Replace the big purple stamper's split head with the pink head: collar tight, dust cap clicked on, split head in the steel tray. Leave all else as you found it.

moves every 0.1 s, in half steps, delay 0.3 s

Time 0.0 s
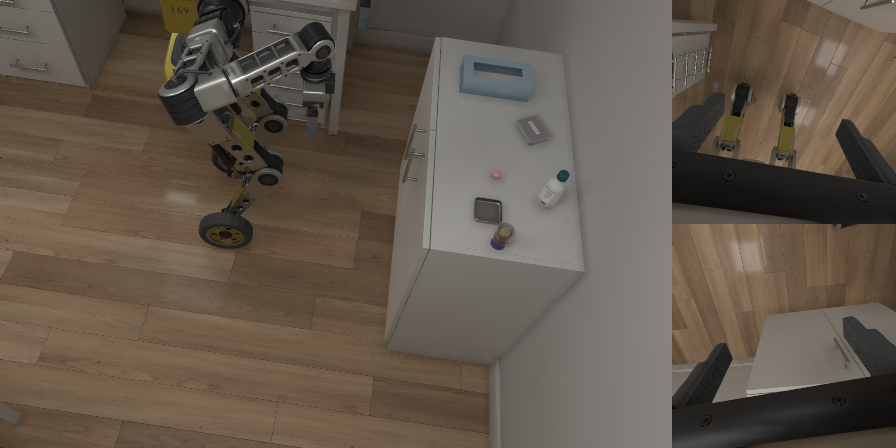C560 R504765470500600500503500600110e439727443 L536764560500600500497500400110e518718630

hold
B500500498
B500500491
B500500482
B500500473
R498500499 B500500464
B500500456
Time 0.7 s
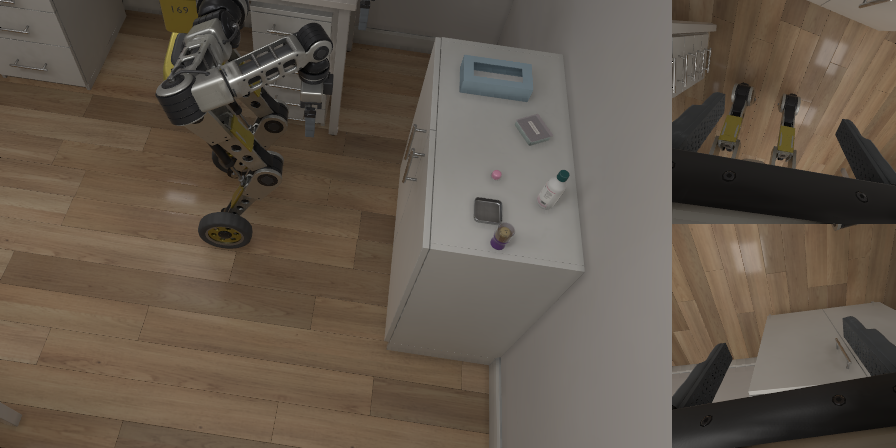C560 R502765468500600500506500600110e436727443 L536764557500600500494500400110e520718627

R498500499 L499500497 B500500449
B500500442
B500500436
B500500431
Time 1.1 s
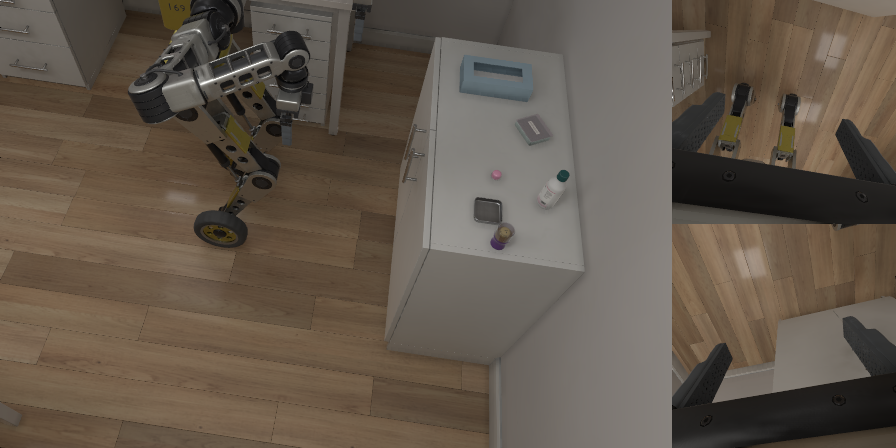C560 R488765461500600500519500598110e419727444 L533764544500600500481500402110e527718616

R498500499 B500500427
B500500423
B500500421
B500500419
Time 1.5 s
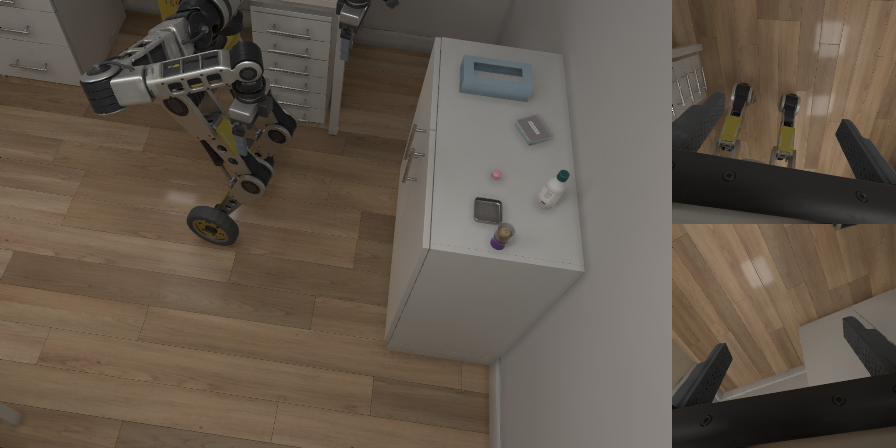C560 R464765452501600500539500592110e393727450 L526764525500600500461500408110e534718596

B500500419
B500500419
B500500421
B500500424
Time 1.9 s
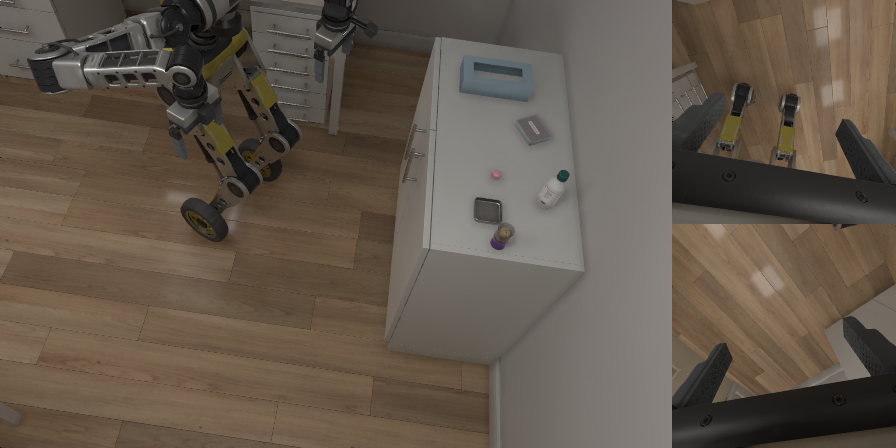C560 R434765449501600500560500580110e365727464 L512764504500600500440500420110e537718571

B500500428
B500500432
B500500437
B500500444
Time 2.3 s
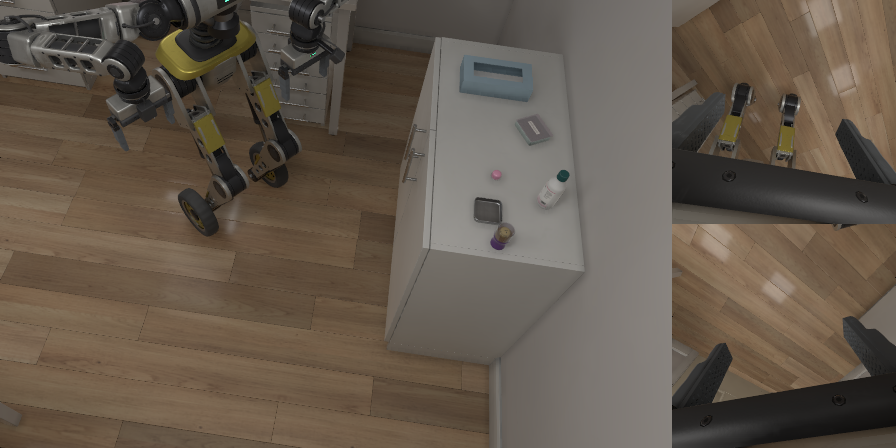C560 R406765452501600500577500564110e342727483 L494764488500600500423500436110e535718547

B500500451
R502500501 B500500458
B500500466
R501500498 B500500475
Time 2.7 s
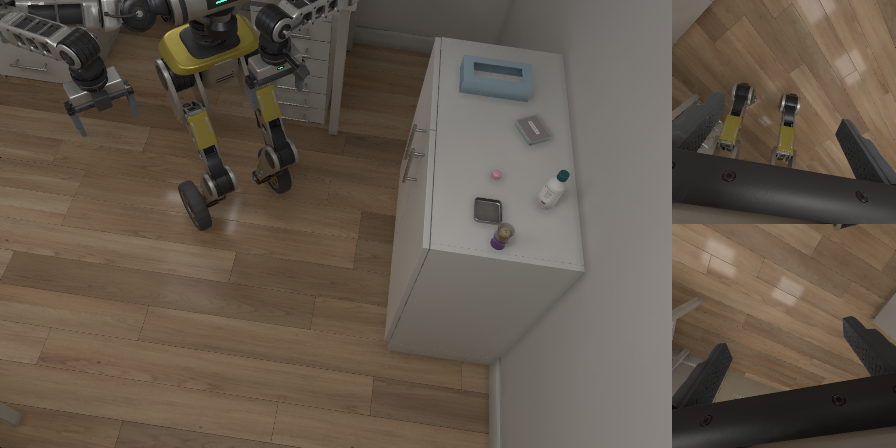C560 R386765459501600500587500550110e329727501 L479764479500600500413500450110e529718530

R501500498 L502500501 B500500484
R503500499 B500500492
B503500498
B509500501
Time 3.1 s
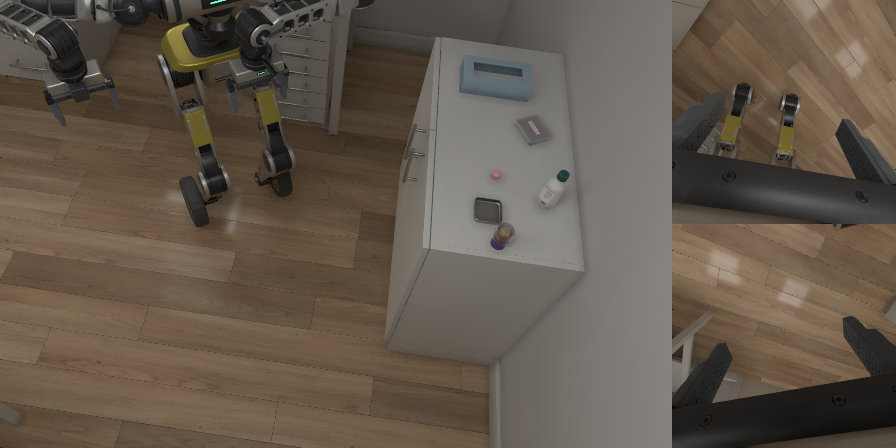C560 R377765464501600500591500542110e323727509 L472764476500600500409500458110e526718523

B518500501
B526500500
B533500499
B540500500
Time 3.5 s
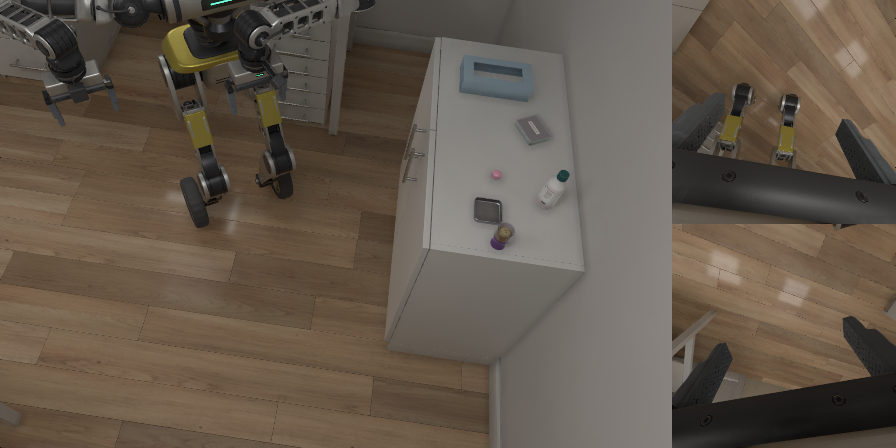C560 R379765461501600500591500542110e325727506 L473764473500600500409500458110e527718519

B547500500
B552500500
B557500500
B561500500
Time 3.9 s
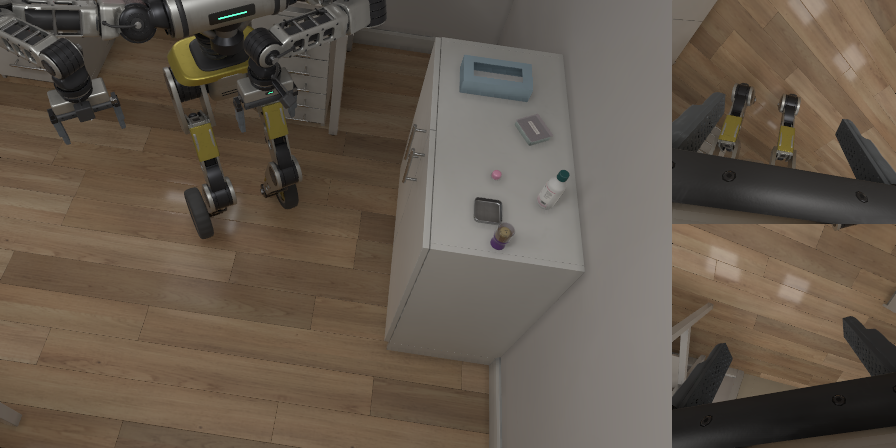C560 R386765445500600500591500542110e332727491 L480764457500600500409500458110e535718504

B565500500
B568500500
B570500500
B570500500
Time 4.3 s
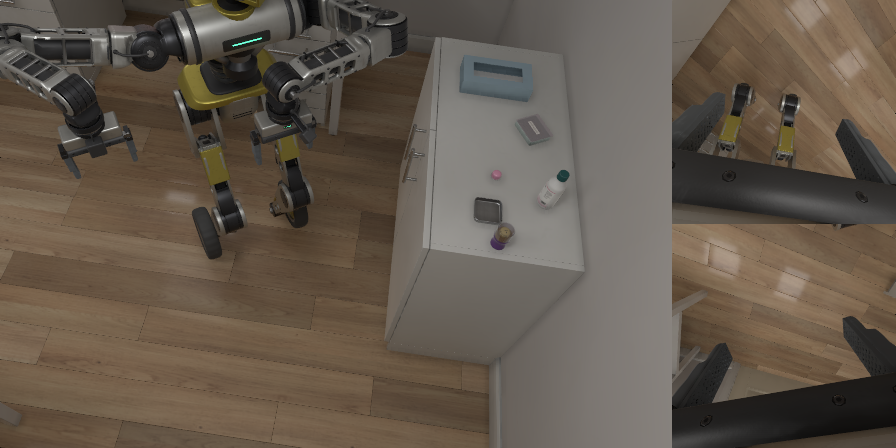C560 R395765424500600500591500542110e340727473 L490764436500600500409500458110e543718486

B570500500
B569500500
B568500500
B565500500
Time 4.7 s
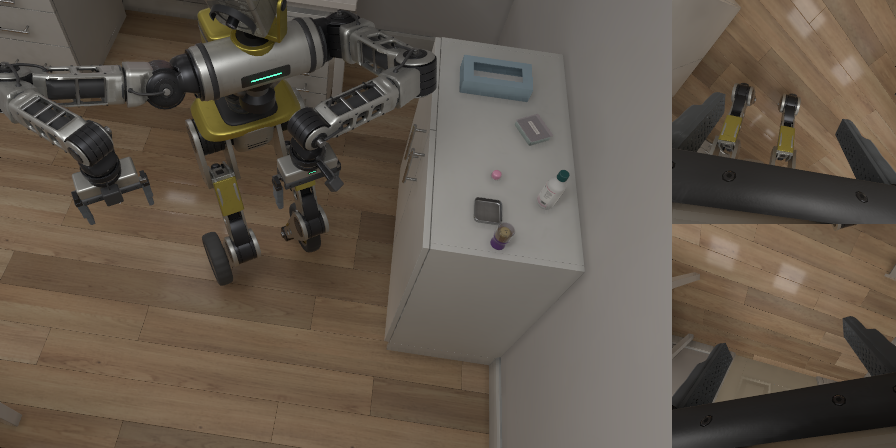C560 R408765396500600500591500542110e353727445 L503764408500600500409500458110e555718459

B561500501
B557500501
B552500500
B546500500
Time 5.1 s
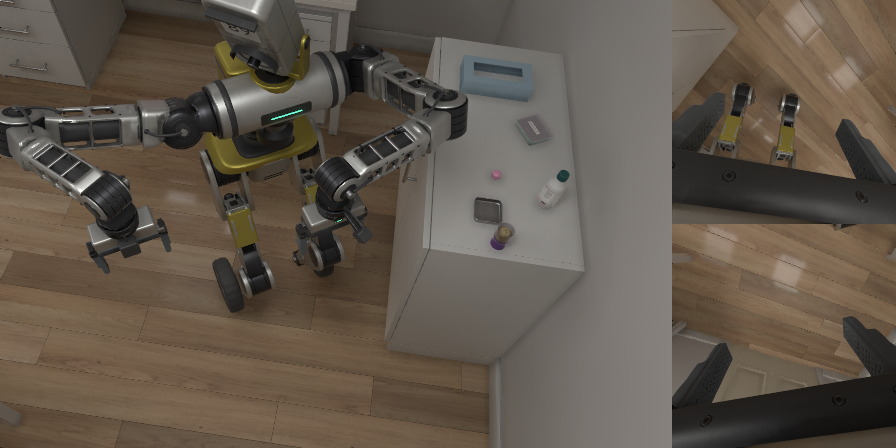C560 R422765366500600500591500542110e368727412 L517764379500600500409500458110e571718426

B539500500
B532500500
B525500500
B518500500
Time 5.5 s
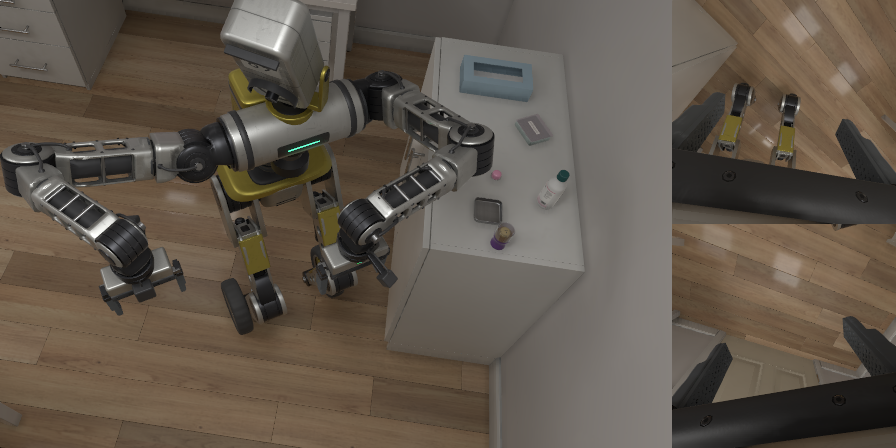C560 R430765349500600500591500542110e375727397 L525764362500600500409500458110e578718411

B510500500
B503500502
B500500508
B499500519
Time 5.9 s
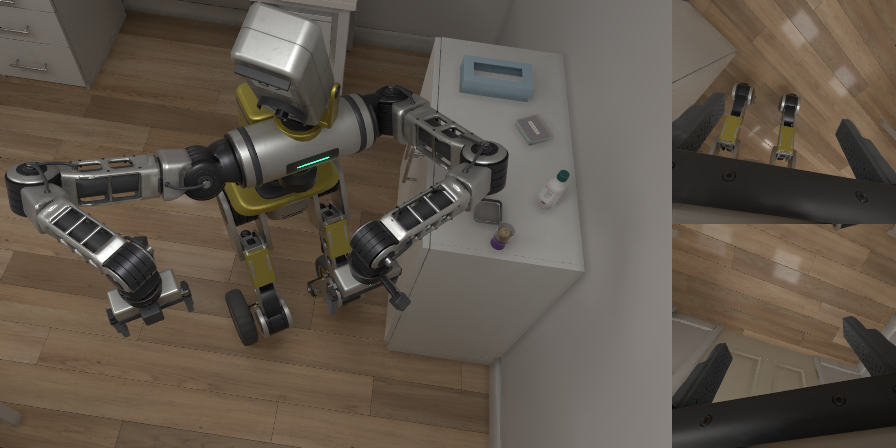C560 R434765340500600500591500542110e380727387 L529764352500600500409500458110e583718400

B500500530
R503500499 L503500499 B500500540
B501500549
L502500501 B501500557
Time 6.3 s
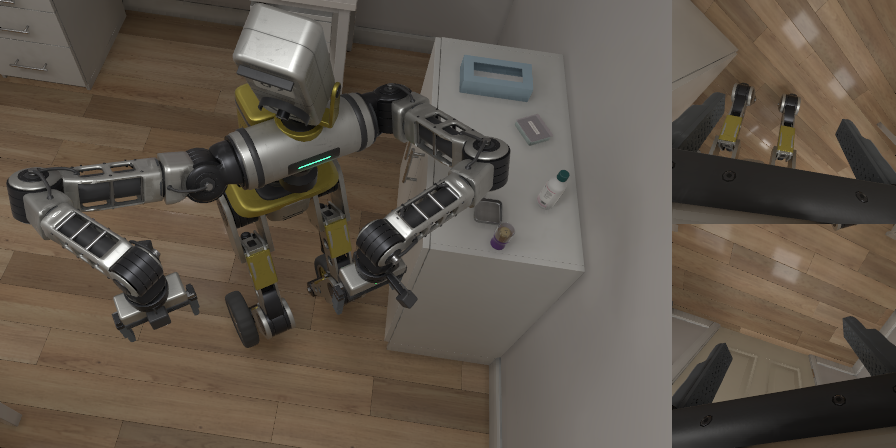C560 R440765338500600500588500547110e384727380 L534764355500600500412500453110e585718404

L502500501 B500500564
R501500498 L502500501 B500500569
B500500574
B500500577
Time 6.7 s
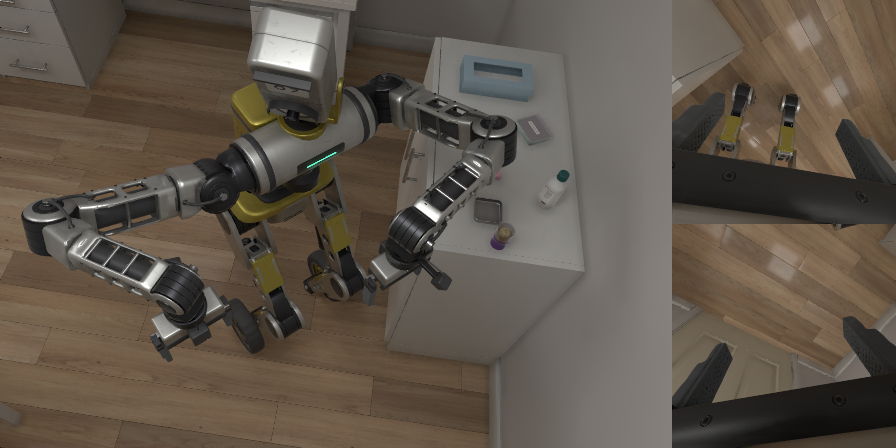C560 R459765330500600500579500561110e397727363 L549764363500600500421500439110e591718421

R502500501 B500500579
B500500578
B500500577
B500500574
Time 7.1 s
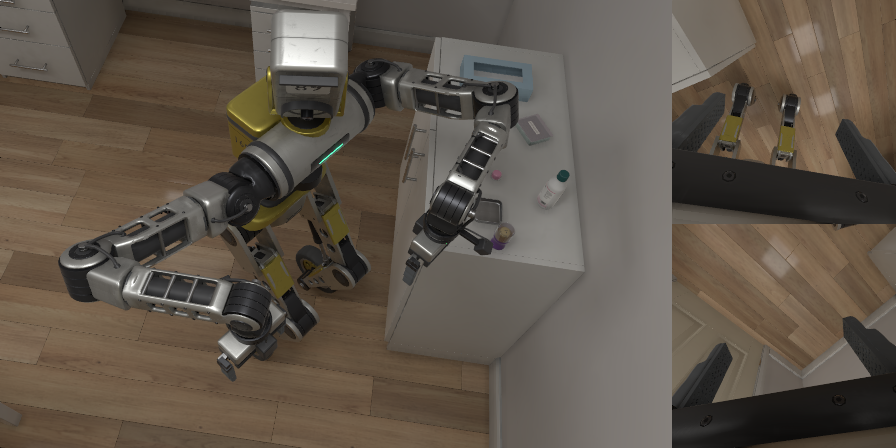C560 R487765325500600500563500578110e419727342 L567764378500600500437500422110e595718444

B500500570
B500500564
B500500557
B500500549
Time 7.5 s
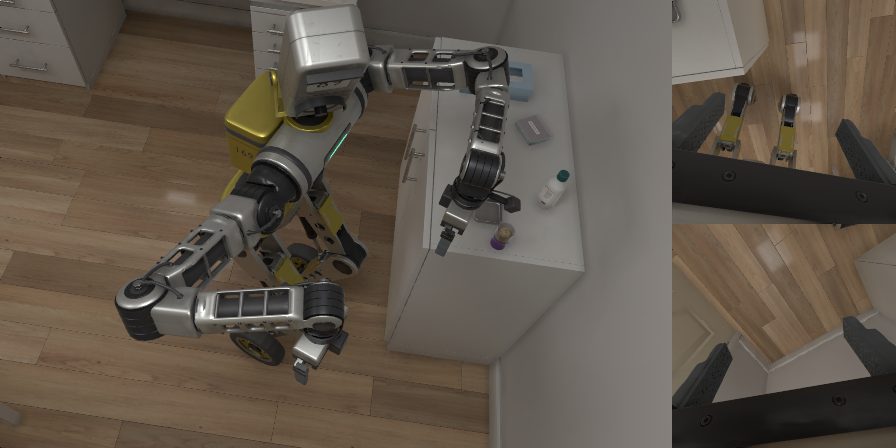C560 R515765327500600500544500590110e445727329 L581764397500600500456500410110e593718467

R498500499 B500500541
B500500531
L498500499 B500500520
B500500510
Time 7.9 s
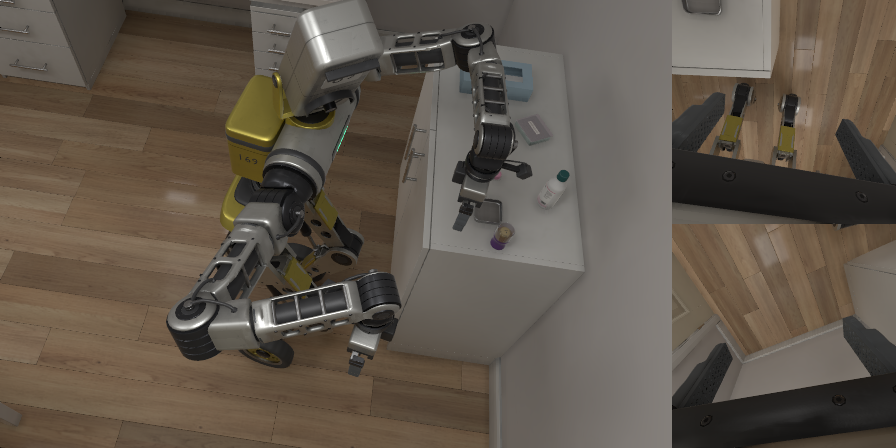C560 R533765332500600500529500596110e463727323 L587764411500600500471500404110e588718483

R498500499 L499500497
hold
hold
hold
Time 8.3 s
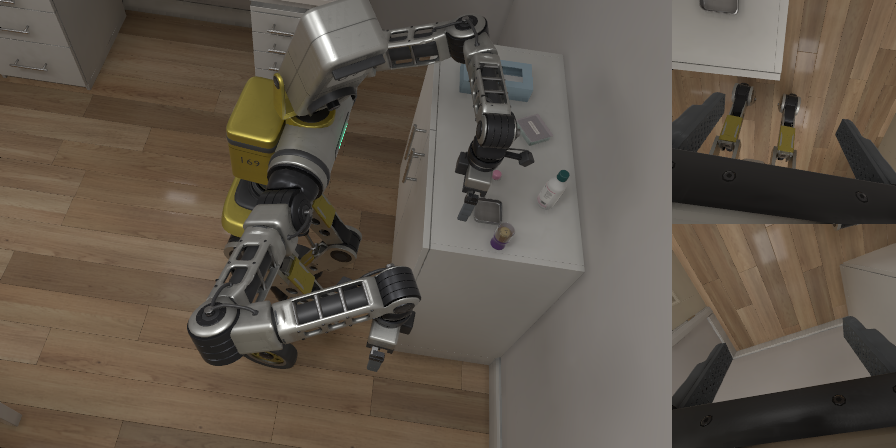C560 R537765334500600500525500597110e468727322 L588764415500600500475500403110e587718486

hold
R500506500 L500506500
R500518500e500518500 L500518500e500518500
R500532500e500534500 L500532500e500534500
R500544500e500542500 L500544500e500542500
R500550500e498544499 L500550500e502544501
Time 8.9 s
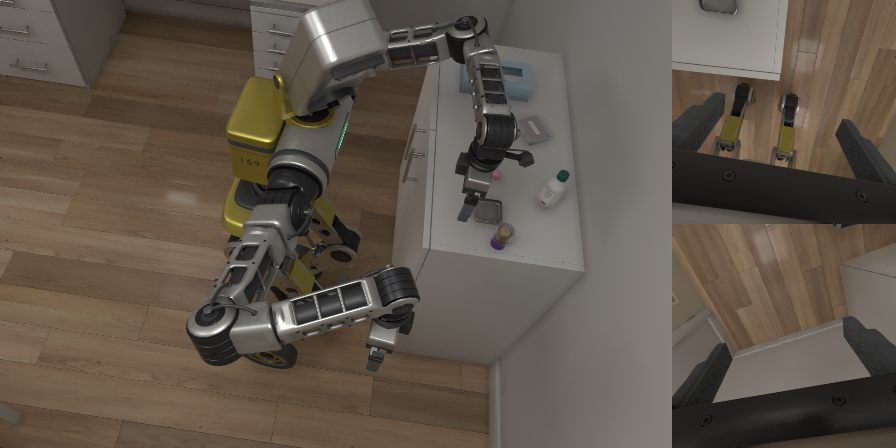C560 R537766334500600500526500597110e468729321 L588765414500600500474500403110e587719486

R500546500e498542499 L500546500e502544501
R500538500e500540500 L500540500e500540500
R500540500e500540500 L500540500e500540500
R500540500e500540500 L500538500e500540500
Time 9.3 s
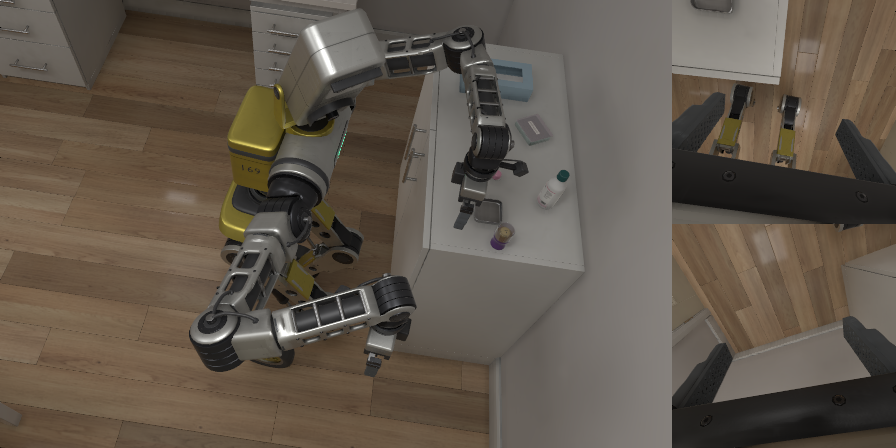C560 R537776334500600500526500597110e468738321 L588775414500600500475500403110e587729486

R500538500e500540500 L500538500e500540500
R500540500e500540500 L500540500e500540500
R500540500e500540500 L500540500e500540500
R500532500e500536500 L500532500e498536499
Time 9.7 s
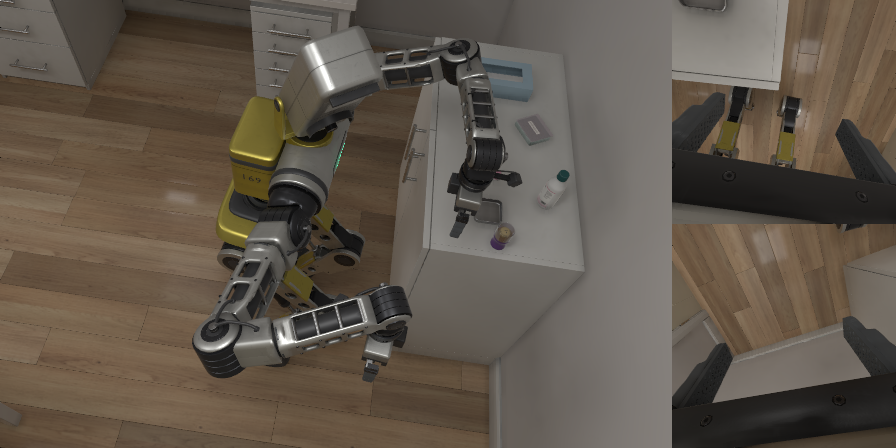C560 R537785334501600500526500597110e468747321 L588783414500600500475500403110e587738486

R500516500e502524501 L500516500e497524498
L500504500
hold
hold
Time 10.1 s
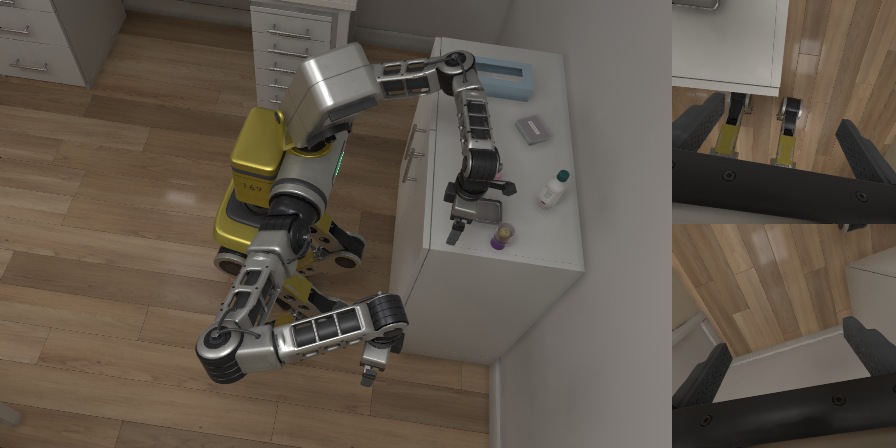C560 R537793334500600500526500597110e468754321 L588791414500600500475500403110e587745486

R500502500
hold
hold
R506504501505504498500
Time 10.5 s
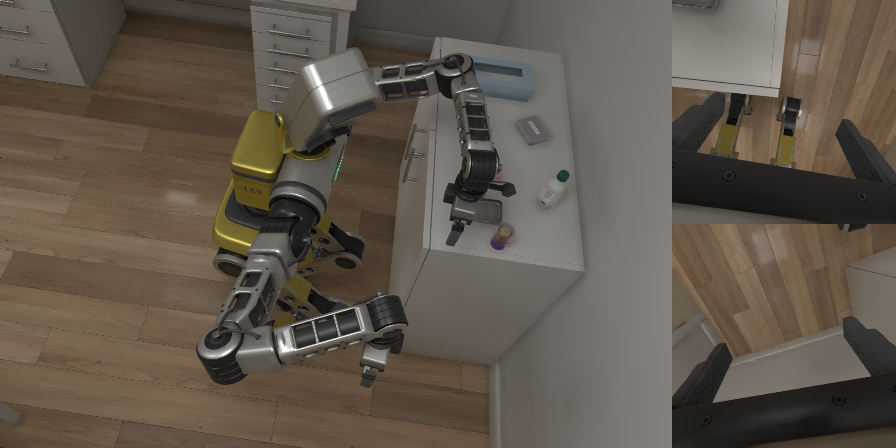C560 R537792334500600500526500597110e468754322 L588791414500600500475500403110e587745486

R514510503514510496500
R521516507520516493500e508530491
R533520512528522491500e512544486
R544522516537528491500e521554484
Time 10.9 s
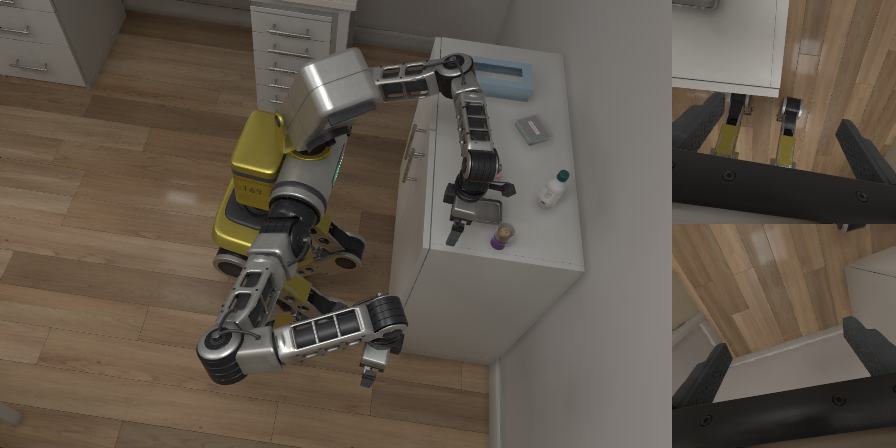C560 R538793334501600502527498596110e468755321 L588791414500600500475500403110e587745486

R554524522543532492500e528560483
R565526527549534495500
R576526532553536500500e549568486
R588526540559536506500e559568490
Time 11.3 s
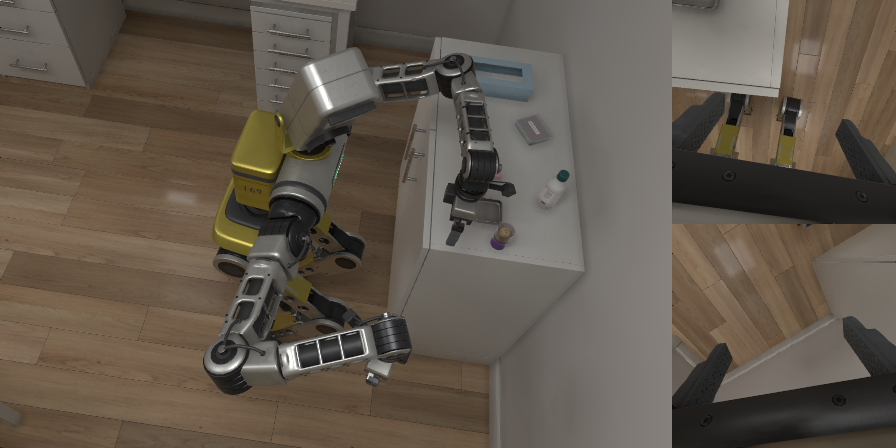C560 R545797336509597522541476588110e471764319 L588791414500600500475500403110e587745486

R596524550560536511500e566564496
R602520560557534516500e581562502
R606516569555530524500e592552508
R609512575552526530500e597542516
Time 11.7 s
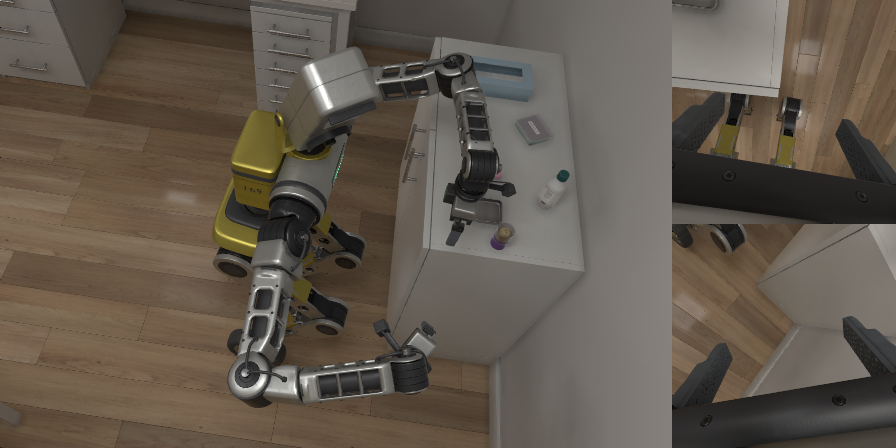C560 R564803345520578559564444553110e486782316 L588791414500600500475500403110e587745486

R610510583546522533500e602530523
R606508590539520536500e601518529
R598504595531518538500e598508535
R589504594525514537500e593500539
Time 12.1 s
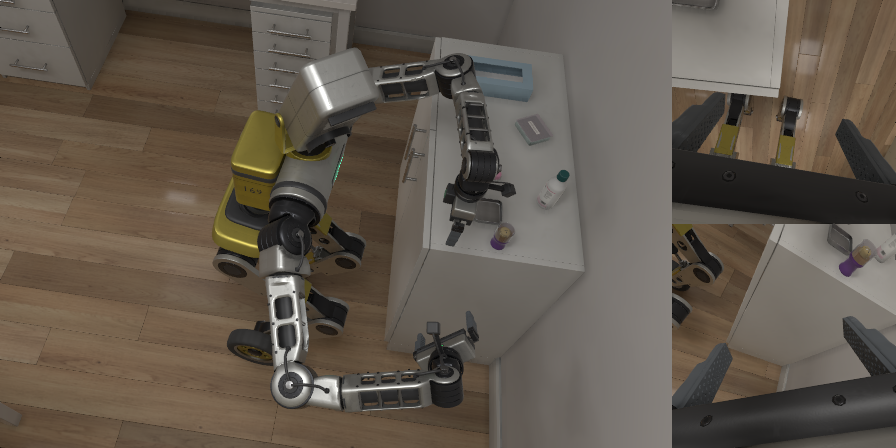C560 R587806361521553582583446513110e507792319 L588791414500600500475500403110e587745486

R581502589519512536500e587492542
R571502582514512533500e578484542
R560500573508512530500e565480539
R550500563504510525500e551482536
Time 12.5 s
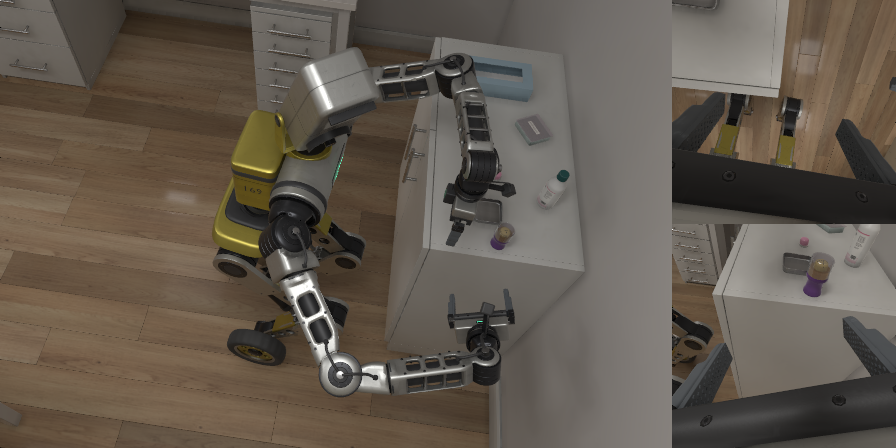C560 R605807379518540590595468495110e524793326 L588791414500600500475500403110e587745486

R539500552501508519500e540486532
R530500540501508514500e530486524
R519498527500506509500e517488514
R511498513500502504500e508494509
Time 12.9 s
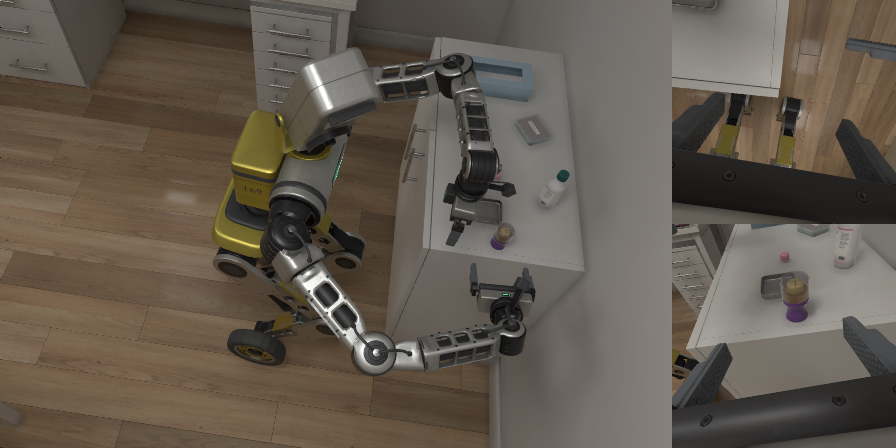C560 R620808397516538591599494486110e541788337 L588791414500600500475500403110e587745486

R504500505e502498504
hold
hold
R500502500500500500460 L504500500500502500460
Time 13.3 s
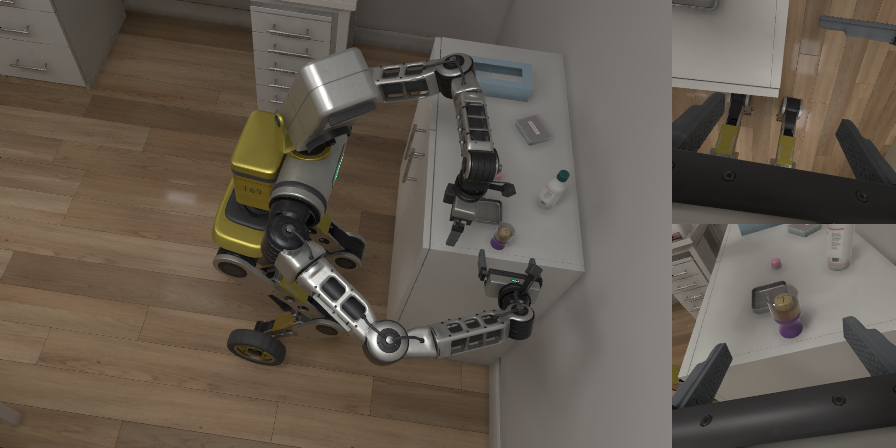C560 R624807402516539591598500483110e544786339 L588791414500600500475500403110e587745486

R502510505 L534510505500516500460
R503520511500502500500 L567522512500530500460
R505526516 L590532516500536500490
R504528518 L599534519500538500500
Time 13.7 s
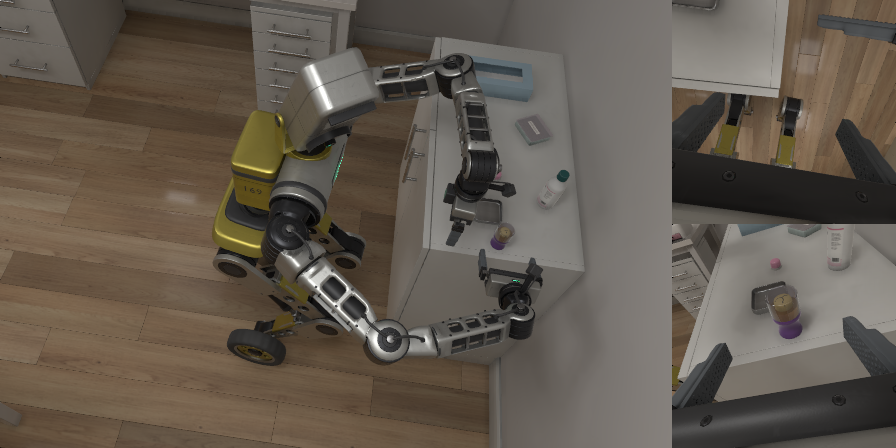C560 R624808402516539591598500483092e544787339 L589791414500600500472500404089e587746486

R505530516 L604534520500538500500e507526495
R505530516 L602532519500538500500
R503524515 L591528514501538498500
R502520513 L573524514499536497500
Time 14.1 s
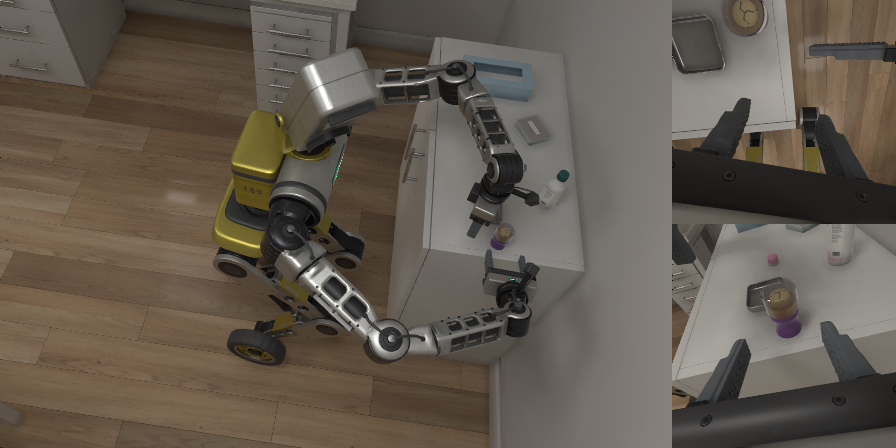C560 R624813405517539591598500482070e545790341 L609798418499600500447500415063e590753487

R501512507 L542514507499522497500
R501504503
hold
hold
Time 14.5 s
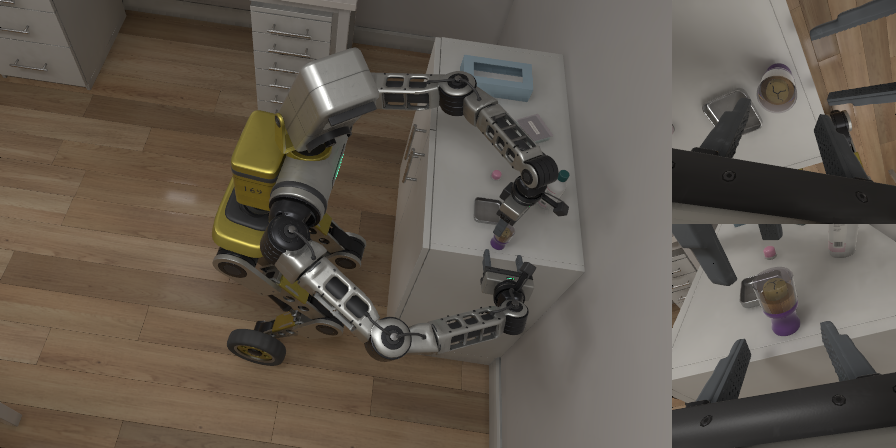C560 R625818408517539591598500482070e545792343 L626803421499600500428500430063e590757483

hold
hold
hold
L499500497
hold
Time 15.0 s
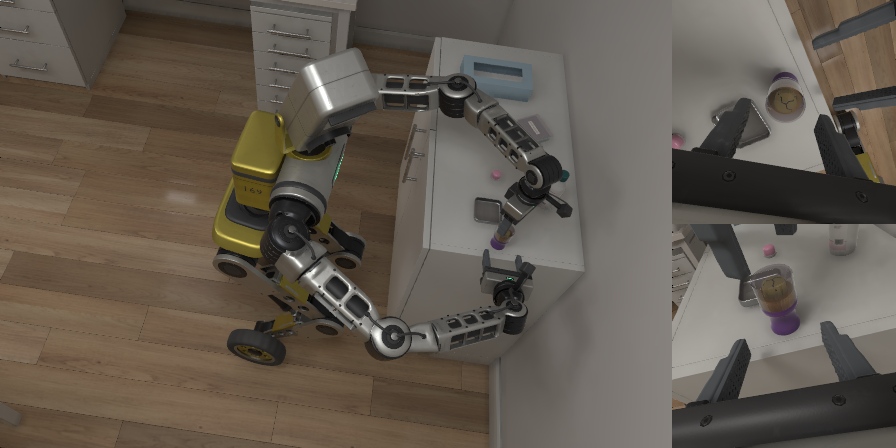C560 R625819408517539591598500482070e546792343 L628804422500600500426500432063e590758483

hold
hold
R503514523 L500516500
R508526546 L498534499
R513528558 L499542502
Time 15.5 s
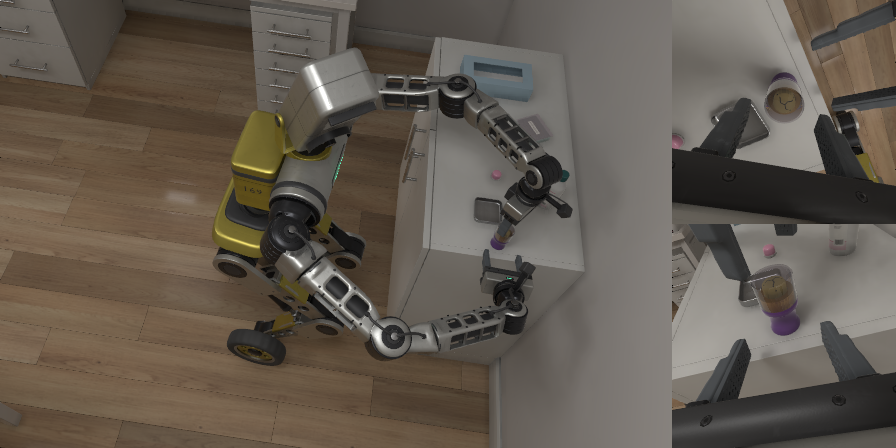C560 R625819408517539591598500482070e546792343 L628804421500600500426500432063e590758483

R511520557 L499538502
R507514545 L498530499
R504508530 L500522500
R504502514
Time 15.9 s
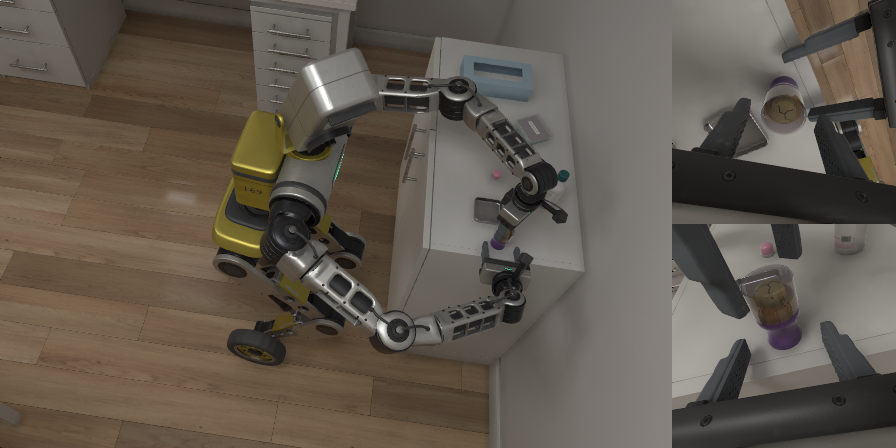C560 R627824420517539591598500482070e549795349 L627812421500600500426500432063e591762484

hold
L500500500
R500500500500500500460 L500500500500500500488
R500500500500500500460
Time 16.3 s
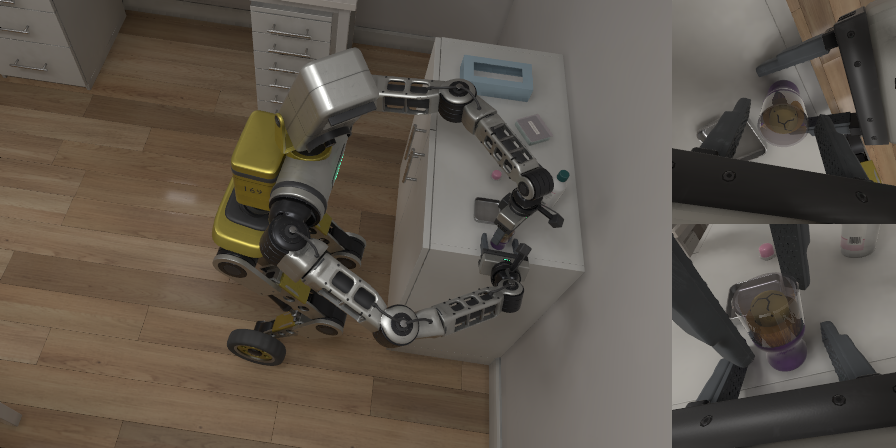C560 R628825424517539591598500482070e551796351 L627815421500600500426500432063e592763484

R500500500500500500460
R501500498500500500462
L500500500500500500460
L500500500500500500460
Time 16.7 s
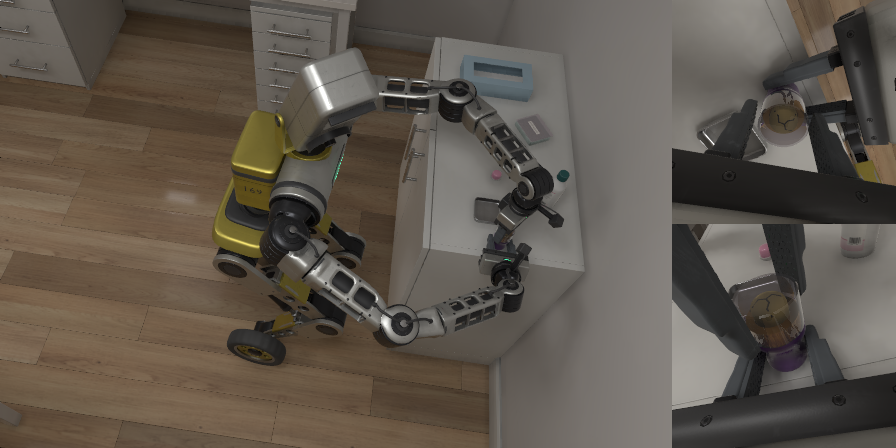C560 R628825424517539591598500482038e551796351 L627815421500600500426500432051e592763484

L500500500500500500490
L500500500500500500490
L500500500500500500490
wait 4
L500492500
L500480500
R498502499 L500460500e496474495
L498454499
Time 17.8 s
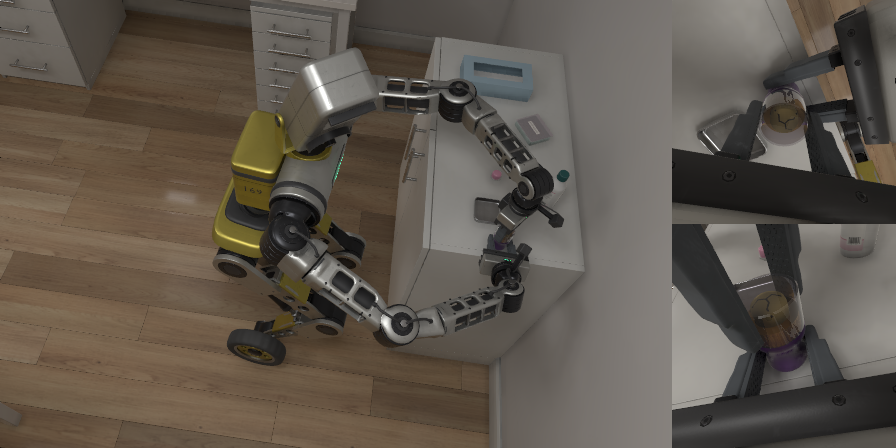C560 R628825424517539591598500482038e551796351 L627815421500600500426500432042e592763484

L498468499
L500490500
hold
hold
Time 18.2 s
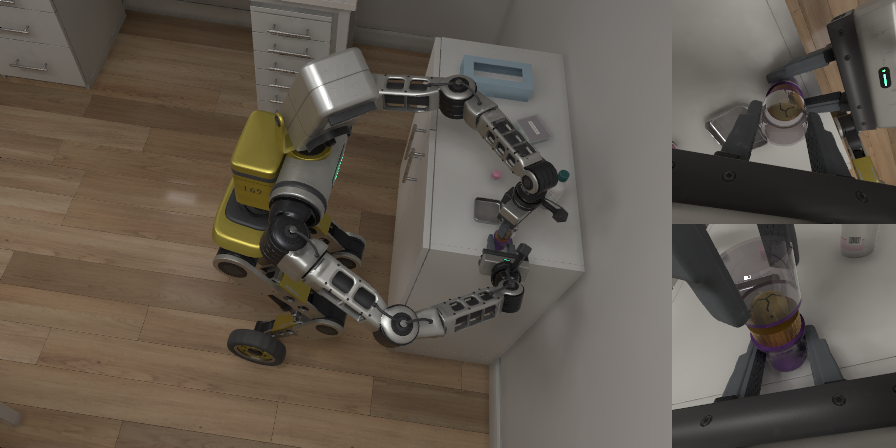C560 R628825424517539591598500482038e551796351 L627807421500600500426500432042e591759483

L478504522500516500500
L453508547500532500500
L440510565499538502500
L433512570501538503500e500500594
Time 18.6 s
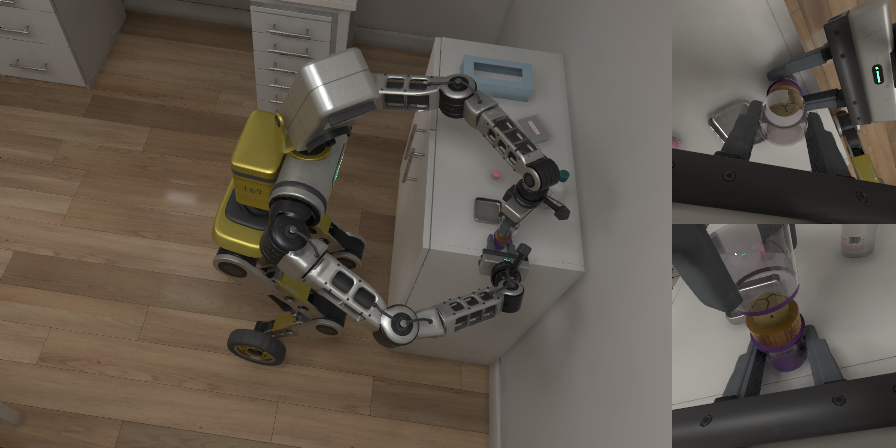C560 R628825424517539591598500482038e551796351 L627806422500600500425500433042e591759486

L429516573502538501500e494500593
L429518573502538501500
L434532568501538503500
L442548557501538503500
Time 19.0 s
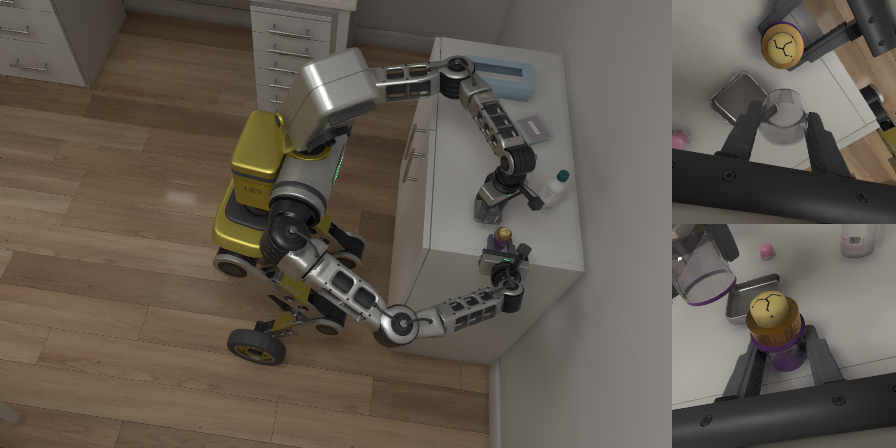C560 R628825424517539591598500482038e551796351 L613809436501600500410500457042e591759507

L462556538502538501500
L480556519500534500500
L492542507499522502500
L499524502
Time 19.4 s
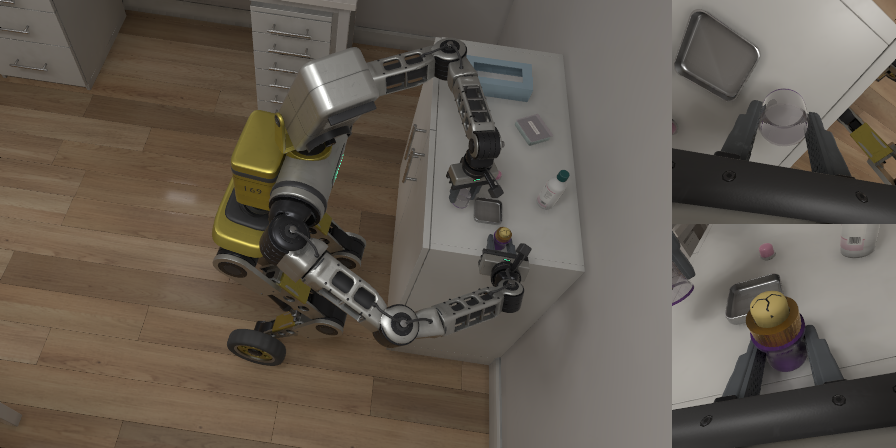C560 R628825424517539591598500482038e551796351 L600817449500600500401500484042e589764521

L500510500
L500504500
hold
hold
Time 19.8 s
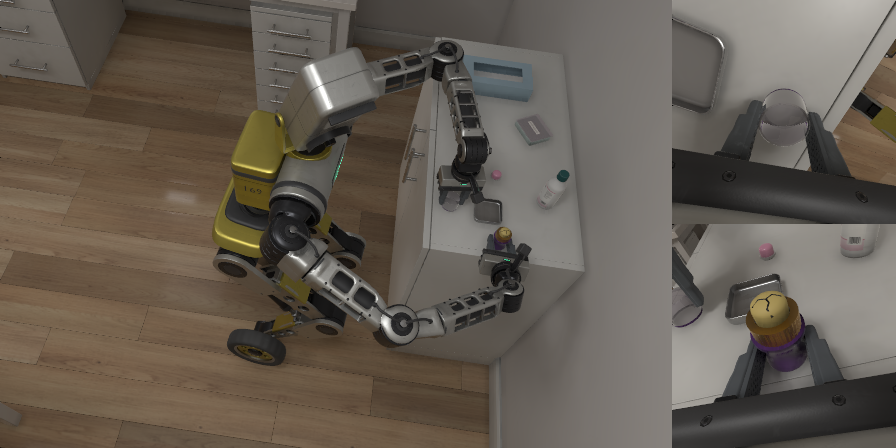C560 R628825424517539591598500482038e551796351 L598824450499600500400499498042e589768522

hold
hold
L502502501
hold
hold
hold
L500502500500500500515
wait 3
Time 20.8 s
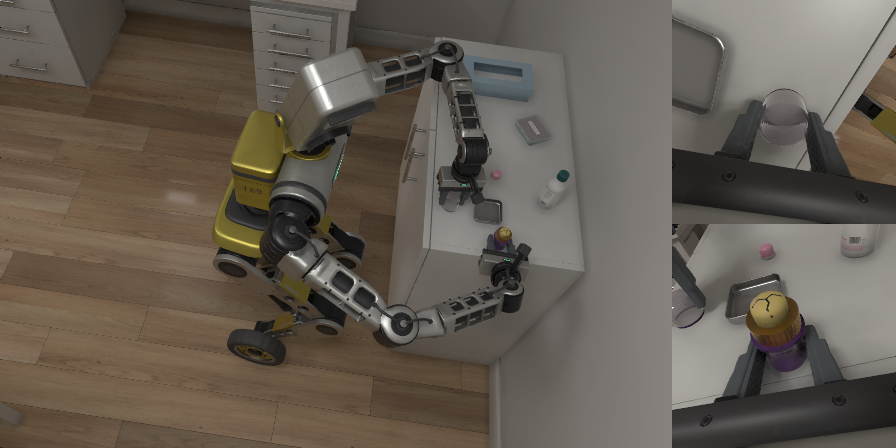C560 R628825424517539591598500482038e551796351 L598825450499600500400499497042e589768522

L500482500
L500452500e496472502
L504434498501520498500e497464498
L508436493501558498500e500472488
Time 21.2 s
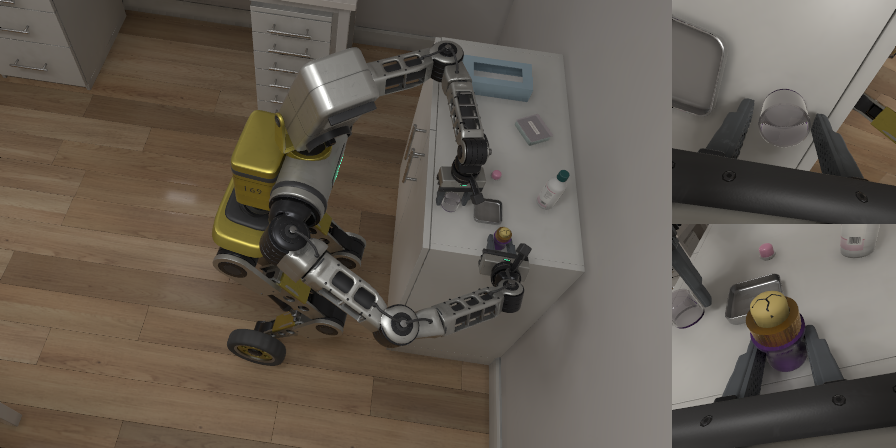C560 R628825424517539591598500482038e551796351 L599825450499600500400499497057e589768522

L517448482500584500500e505482475
L529460468500592500500e509490464
L539472460500594500500e512494450
L543484456500592500500e513500445
